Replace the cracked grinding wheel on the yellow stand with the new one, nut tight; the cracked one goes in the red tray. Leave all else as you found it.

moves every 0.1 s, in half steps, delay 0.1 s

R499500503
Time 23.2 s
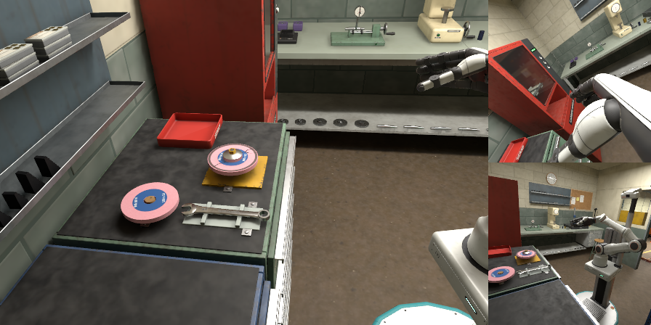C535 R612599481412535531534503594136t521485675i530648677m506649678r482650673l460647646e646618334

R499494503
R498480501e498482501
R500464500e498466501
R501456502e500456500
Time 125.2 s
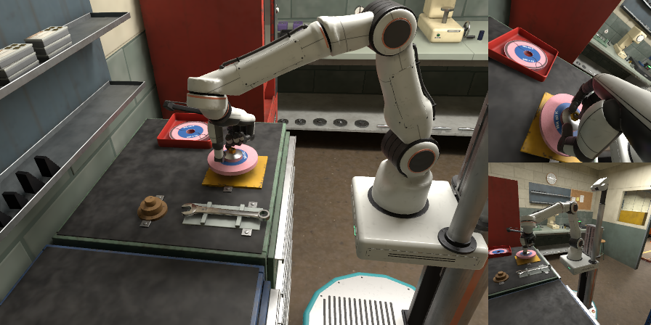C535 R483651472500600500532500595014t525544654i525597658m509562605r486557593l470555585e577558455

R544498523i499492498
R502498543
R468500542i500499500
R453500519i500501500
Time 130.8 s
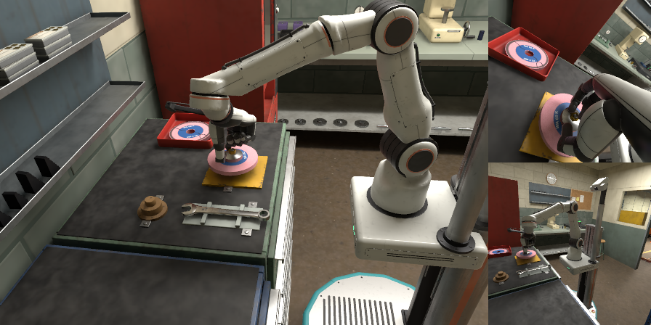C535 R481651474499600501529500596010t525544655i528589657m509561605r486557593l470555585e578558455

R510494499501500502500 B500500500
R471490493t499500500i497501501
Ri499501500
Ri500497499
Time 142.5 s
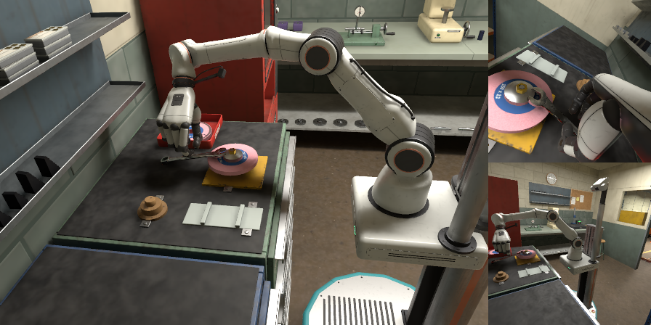C535 R453655483509599492477494403014t524542654i525592656m508561606r486557594l470556583e546580484

hold
hold
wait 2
R499502498499498498500
R498508494498498494500
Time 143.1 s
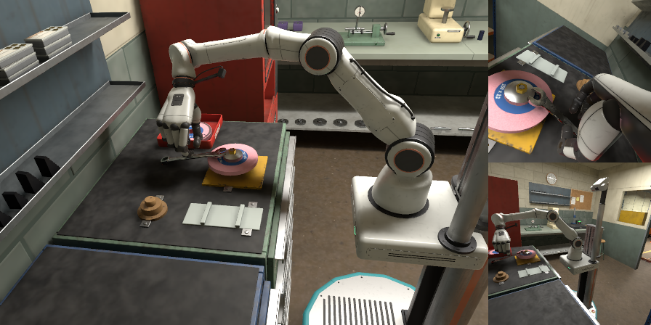C535 R453655483510599492477494403015t524541655i525592656m508561606r486557594l469555584e545581484

R496510493500498492500
R496508495500498494500
R498508494500500494500
R498510494498500492500
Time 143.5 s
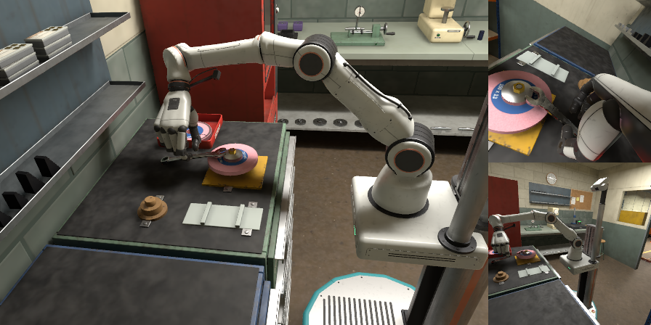C535 R452658482515598492478495403015t524541655i525592656m508561606r486557594l469555584e541585484

hold
hold
hold
R502498499
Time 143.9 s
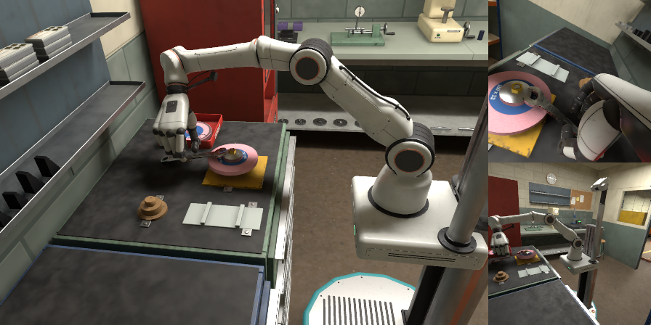C535 R452659481518598491478495403015t524541655i525592656m508561606r486557594l469555584e540587484

hold
R502504499
R504508501500502500500
R504510501500504500500
R504510501500504500500
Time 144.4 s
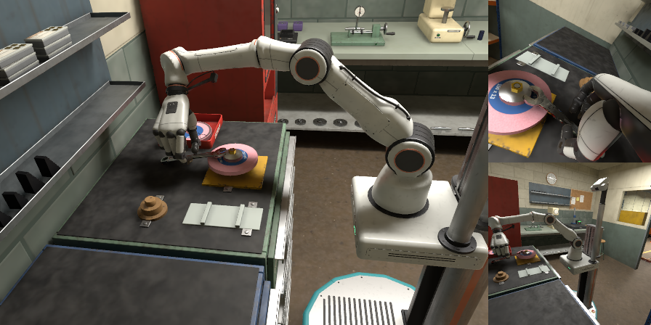C535 R452660481518598491477495403015t524541655i525592656m508561606r486557594l469555584e540587484

R504512501500504500500
R504510501501504502500
R504506501
hold
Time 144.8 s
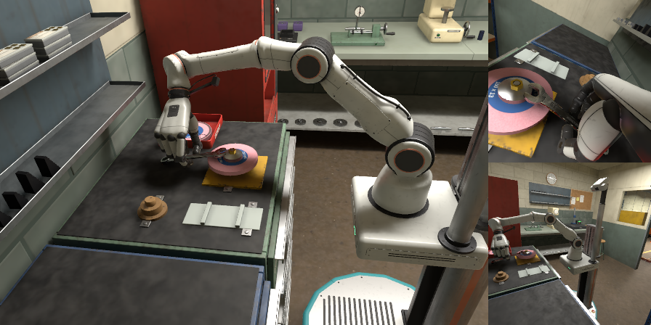C535 R452663481517598491474495404015t524541655i525592656m508561606r486557594l469555584e541585484

R502500499500500500500
hold
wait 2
R504494501t500508500i500496500
R502492501i500495500
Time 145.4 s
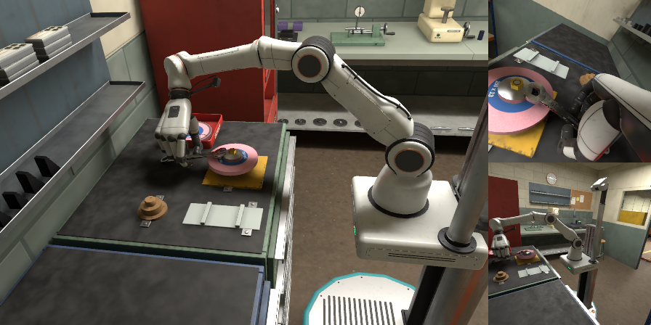C535 R452663481517598491474495404014t524541655i525592656m508561606r486557594l469555584e541585484

R502494501i500495500
Rt500497500i500495500
Ri500495500m500501500
Rt500497500i500499500
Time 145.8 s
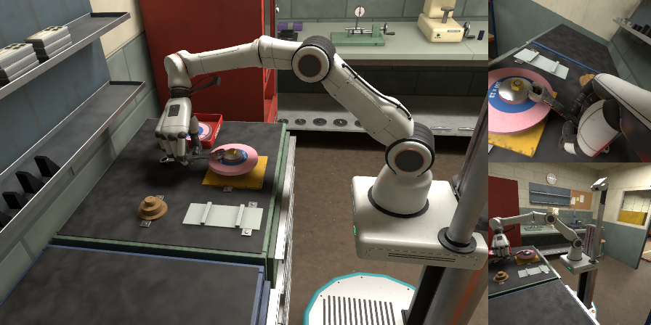C535 R452662482517598491474495404007t524546655i525587657m508561605r486557594l469555584e541585484

Rt501502499i501498498m500501499r500500499
Rt501505498i501496497m500500496r500500496l501501497
Rt501508497i501493497m500500495l501501496
Rm500500495r500500496
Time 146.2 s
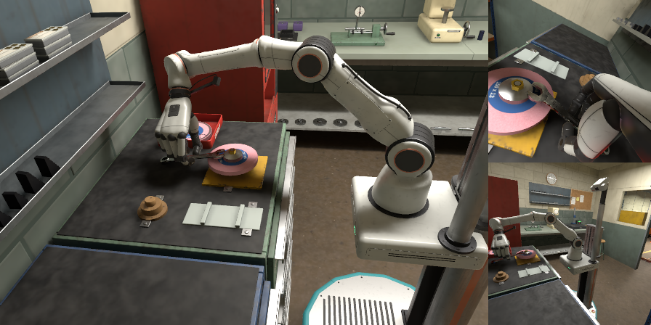C535 R452662482517598491474495404005t524546654i526585656m509562602r486557592l470556582e541585484

Rm500500496r500500496l501501497
Rm500500496r500500496l501501497
Ri501494498m500500496r500501496l501501497
Rm500500496r500501496l500501497
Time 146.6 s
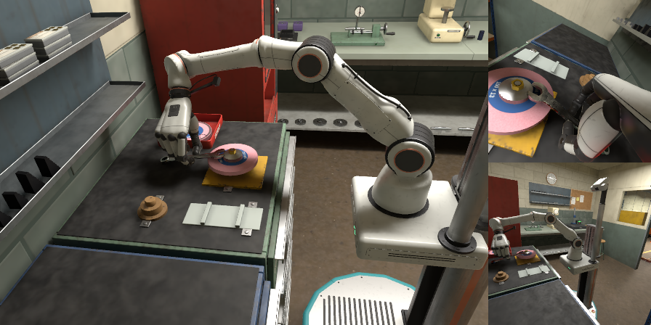C535 R452662482517598491474495404004t525548654i526584656m509562597r486557587l470557578e541585484

Rt500507498i501492497m500500496r500501496l500501497
Rt501513495i502487494m500501497r499501497l500501497
Rt502516493i503484492m500501497r499501497l500501498
Rt502516493m500502498r499502498l500501498
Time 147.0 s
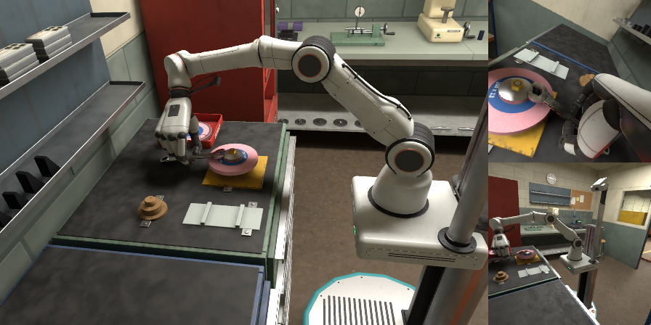C535 R452662482517598491474495404004t524548654i526583656m509563592r486559582l470559574e541585484

Rt502517493i503484492m500501498r500502498
Rr500502498l500500499
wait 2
Rl501498502
hold
Rl502498502
Rl502498502
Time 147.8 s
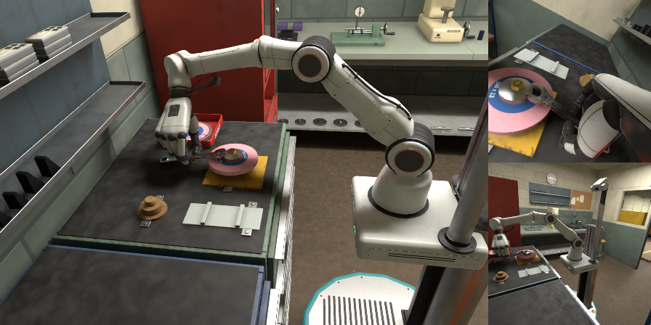C535 R452662482517598491474495404004t524548654i526583656m509564589r486561580l470556574e541585484

Rl502498502
Rl502498502
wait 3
R502490499
R502484499501500504500
R504478499501500510500
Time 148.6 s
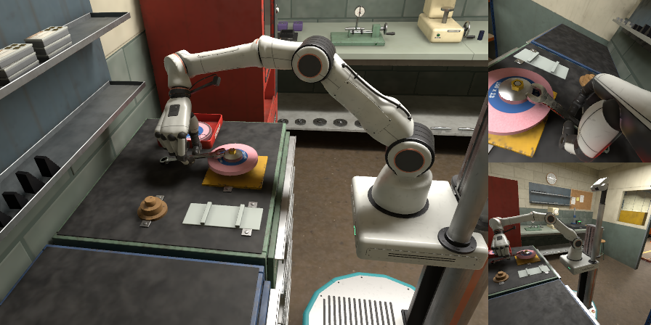C535 R452661482517598491474495404004t524548654i526583656m509564589r486561580l471555575e542585484

R504476499502500514500
R502476499503500518500
R502480499503498520500
R504480499503498520500
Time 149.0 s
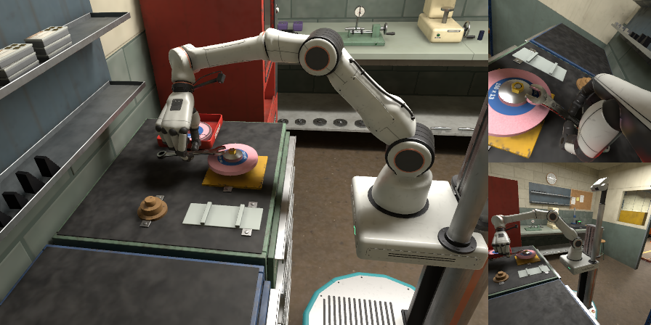C535 R452657482506600492475494403004t524548654i526583656m509564589r486561580l471555575e548578482

R504480499503500520500
R502482499503500520500
R502484499503498518500
R502488499
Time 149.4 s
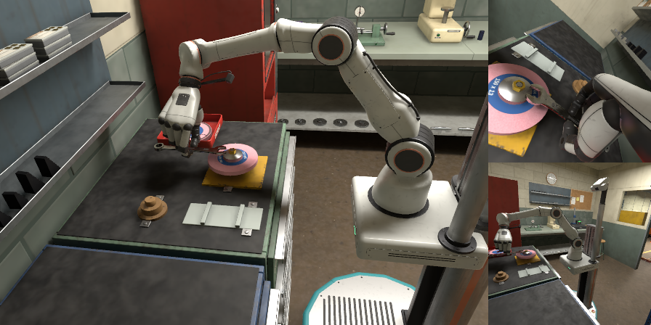C535 R451654482491599495477493403004t524548654i526583656m509564589r486561580l471555575e555571480

R504494499501500504500
hold
hold
hold
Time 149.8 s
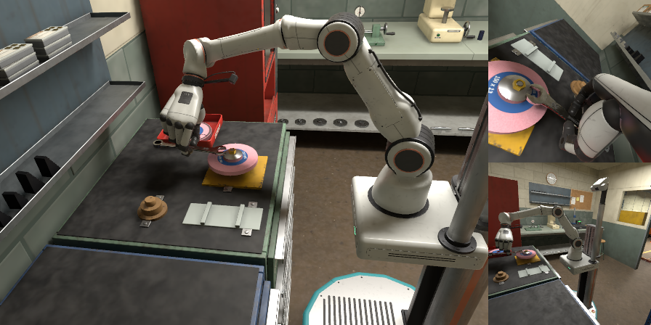C535 R451653481488599496477493403004t524548654i526583656m509564589r486561580l471555575e556571479

hold
R507504502498508499500
R514508505498514499500
R520506505
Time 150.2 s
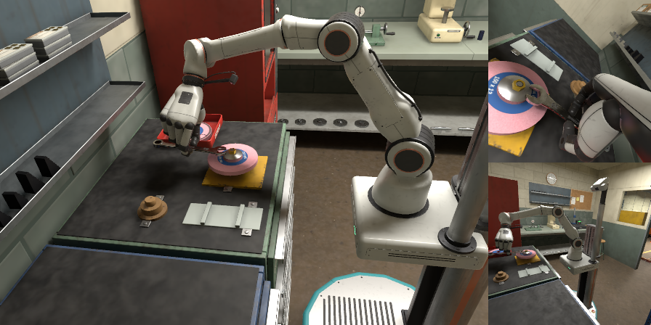C535 R452654482489599495473492404004t524548654i526583656m509564589r486561580l471555575e558569479

R519500501501504502500
R513498501501504502500
R508496500500506500500
R506496500500508500500
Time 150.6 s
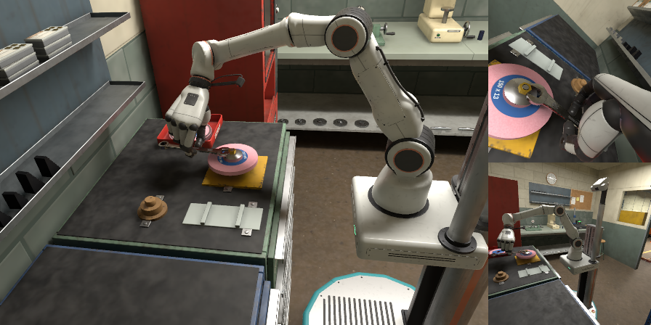C535 R454655482488599496469492405004t523548654i526583656m509564589r486561580l471555575e561567478

R504496499500506500500
R506498498500500500500
R508498498500496500500
R510498497500494500500
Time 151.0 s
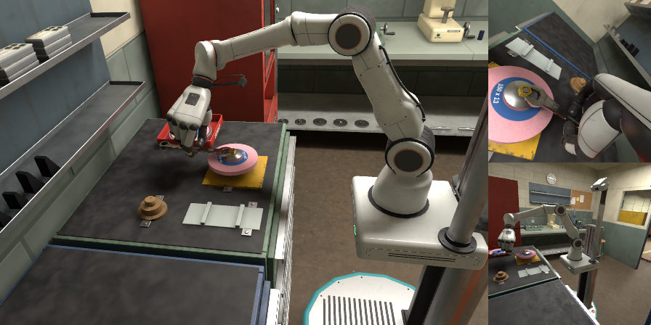C535 R455655482488599496467492406004t523548654i526583656m509564589r486561580l471555575e562567478

R507498496500494500500
R505498496
hold
hold
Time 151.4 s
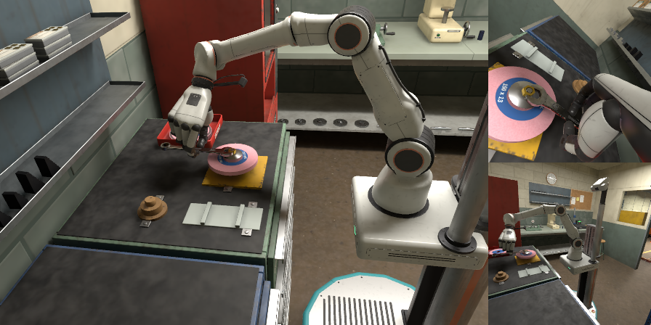C535 R456655481488599495470492405004t523548654i526583656m509564589r486561580l471555575e562567478

R502496501
hold
R506496500
R510496499
R512496499
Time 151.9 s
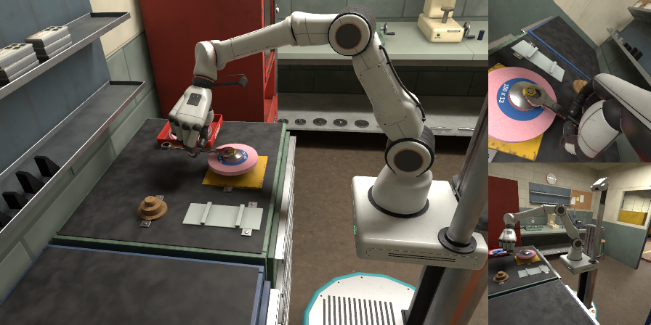C535 R457655481488599495470492405004t523548654i526583656m509564589r486561580l471555575e562566478

R511496501
R512498513494510502500
R513500525490522503500
R514500527493526504500
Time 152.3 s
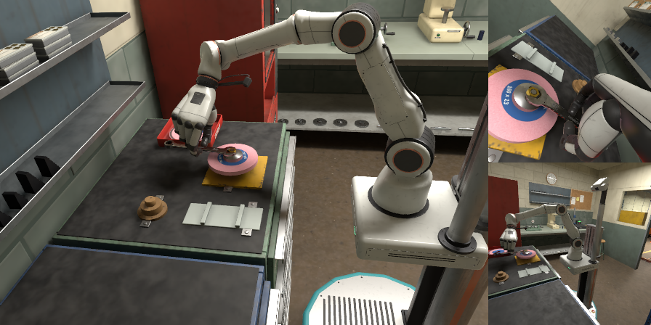C535 R459655483487599493462488408003t523549654i525584657m509564589r486561580l471555575e566565478

R514500527497526503500
R516500527497526503500
R518500526497524503500
R520500526497524503500
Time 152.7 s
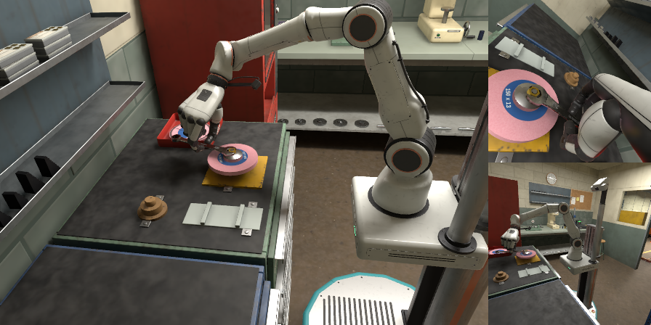C535 R461655488483598493446485417003t523550653i525585657m509564589r486561580l471555575e572561477

R519500524499526502500
R521500523499526502500
R522500521499524502500
R517502516499514502500
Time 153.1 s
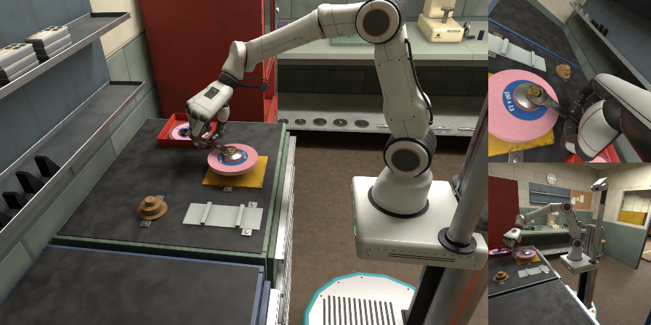C535 R464655492481598495431483430002t523551653i525585657m509564589r486561580l471555575e579558474

hold
hold
hold
R516502514499512502500
R527502522497526505500
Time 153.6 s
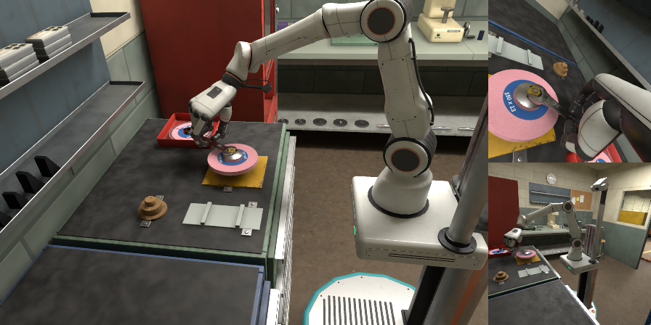C535 R464655493481598495429482432002t523551653i525586657m509564589r486561580l471555575e581558474

R534502524498530507500
R533502522497528505500
R534502520497528505500
R536502517499530504500l500499502
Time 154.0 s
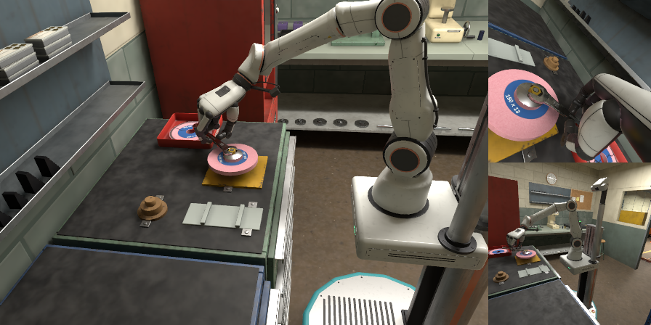C535 R469655497477597497417478449001t523553652i525587658m509564589r486561580l471555575e591555469

R535502515499530504500
R535504513499526504500
R527504509499516504500t503511495
R518502505501506502500t503510495
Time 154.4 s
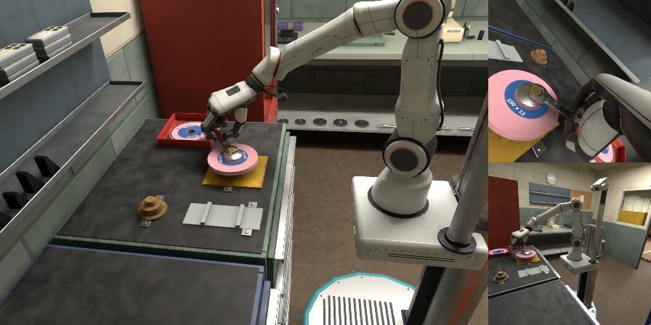C535 R474655499473596501409475468001t523554652i524588658m509564589r486561580l470554577e598553464

Rt503511495
hold
R511502503502500499500
R504502501502498493500
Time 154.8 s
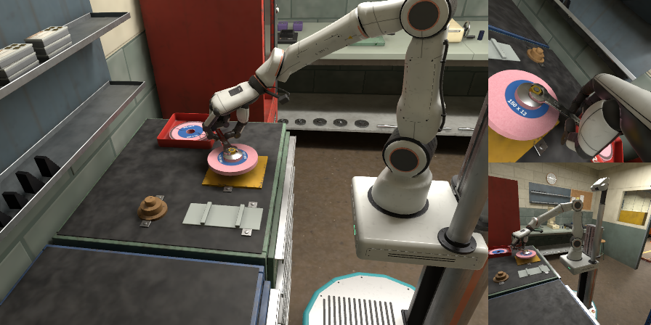C535 R474655499474596502408475469000t523555652i524589659m509564589r486561580l470554577e599553463

R498500499505498486500
R493498498506498484500
R491498496505498486500
R491498498505498488500t503514494
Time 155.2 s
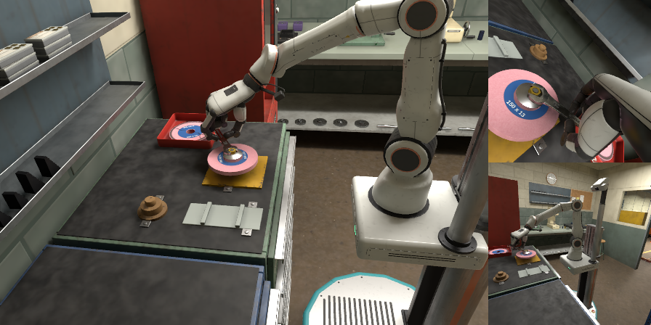C535 R473655499483598505407486467002t523552653i525586658m509564589r486561580l470554577e596554465

R492496500504498491500t503515493i503483491
R492494500503500495500
R492496500t503516492
R492496500
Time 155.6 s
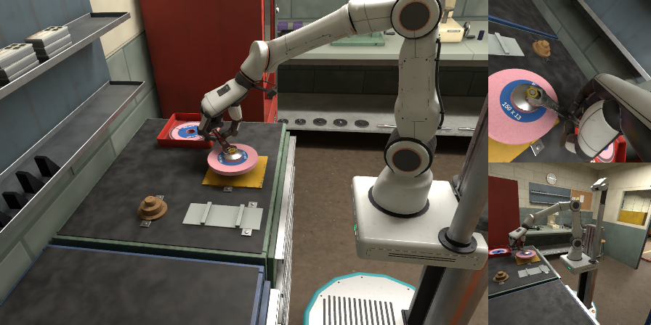C535 R472655499489599507406492466002t523551654i525585657m509564589r486561580l470554577e593554466

R492496502
R495498505
R498498509
R501498512
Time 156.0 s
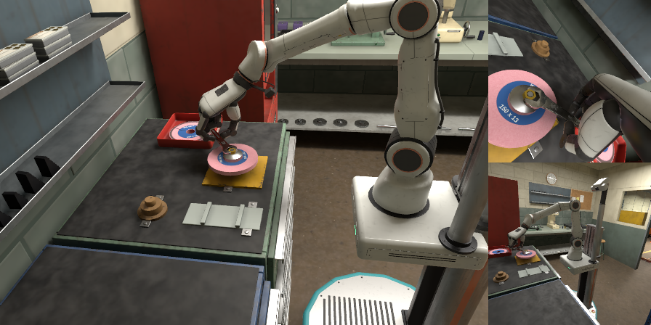C535 R471654499489599507406492466003t523549654i525584657m509564589r486561580l470554577e592554466

R499498513
R498500509
R493498506
R491496505
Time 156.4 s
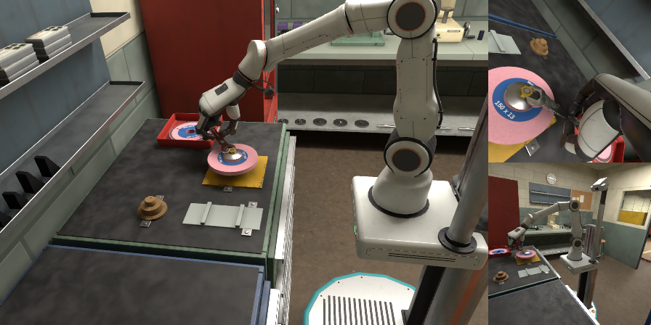C535 R470655501489599507406492466003t523550653i525584657m509564589r486561580l470554577e591555467

R491496505
R494498510
R495496514
R495496514
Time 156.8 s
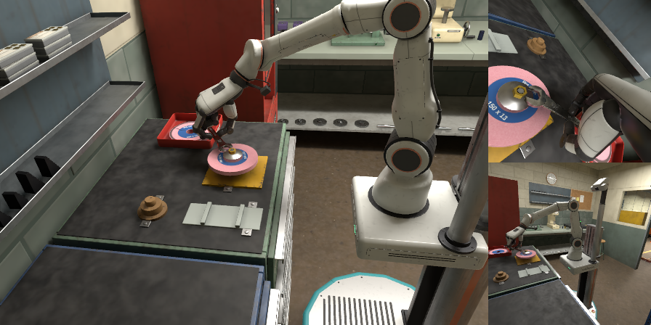C535 R468655503489599507406492466003t523550653i525584657m509564589r486561580l470554577e589555468

R494496510
R497498505
hold
R502496499
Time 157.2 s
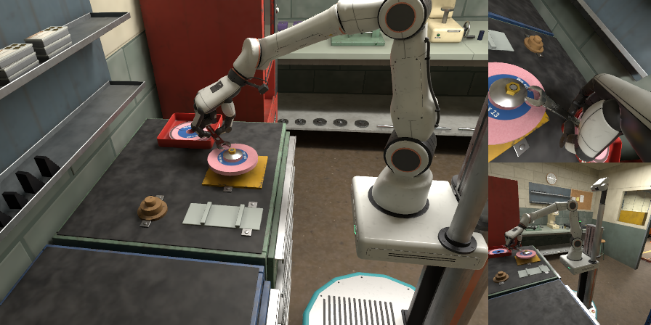C535 R466654505489599507406492466003t523550653i525584657m509564589r486561580l470554577e588555469

hold
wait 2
R502478499
R503460497
R506452490500506500500
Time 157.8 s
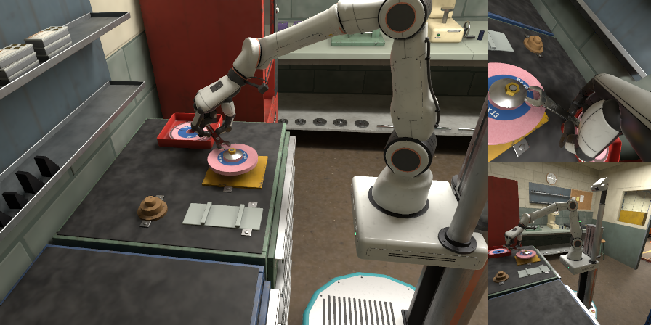C535 R466651505489599507406492466003t523550653i525584657m509564589r486561580l470554577e589555468

R505458480500514500500
R507474467499524498500
R509488456499534498500
R508496454500536500500
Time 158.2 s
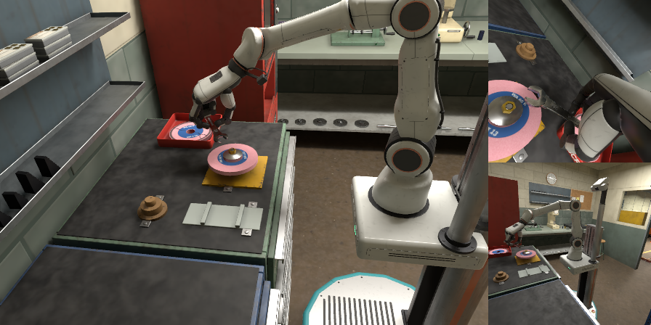C535 R467645500491599508402493480003t523550653i525584657m509564589r486561580l470554577e597554463

R509496456500532500500
R508496461498528501500
R507498465498528501500
R507500465498528501500
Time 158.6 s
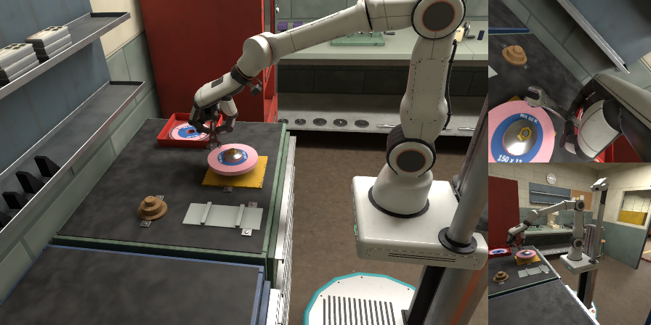C535 R469644490493599509400492504003t523550653i525584657m509564589r486561580l470554577e603553460

R506500463498528501500
R506498461498528499500
R506500463498528499500
R507500459498534499500
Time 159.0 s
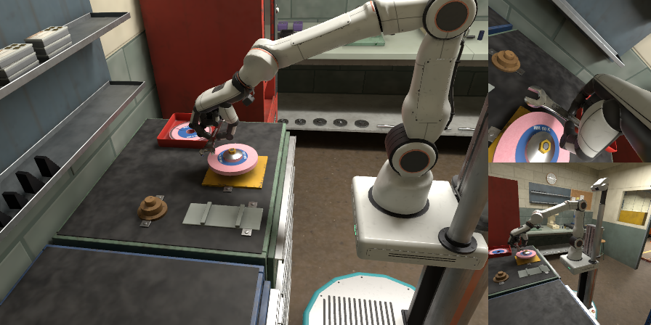C535 R470645482495599509404493525003t523550653i525584657m509564589r486561580l470554577e606553459

R508500452498538499500
R508500446498542499500
R508502440497546497500
R509502435499550496500
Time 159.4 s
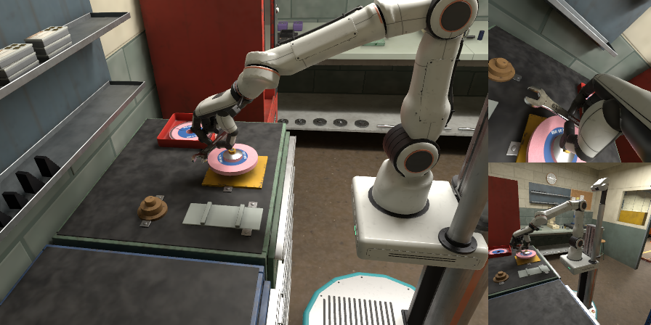C535 R472645471498600508416494553003t523550653i525584657m509564589r486561580l470554577e603553459

R511502433499552496500
R512504430499554496500
R512506430499552496500
R511506433498552494500
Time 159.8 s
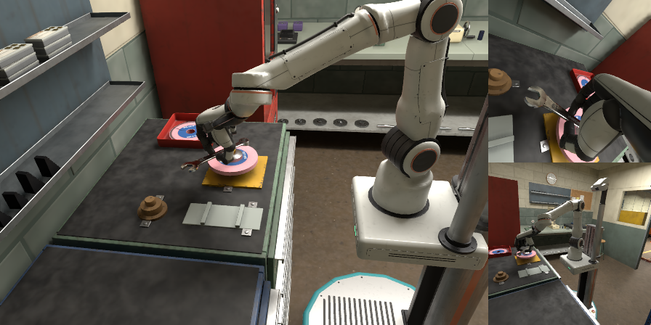C535 R474645456501600509443494582003t523550653i525584657m509564589r486561580l470554577e591554455

R511506435498552492500
R512506432498552492500
R513506434500550494500
R512512432500552494500
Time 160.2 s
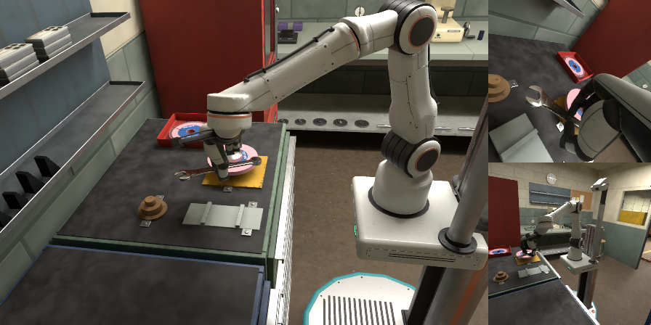C535 R476646441506600508479494598003t523550653i525584657m509564589r486561580l470554577e575559446

R512522432500552494500
R511538441500546494500
R508556461498530494500
R505566482497514497500
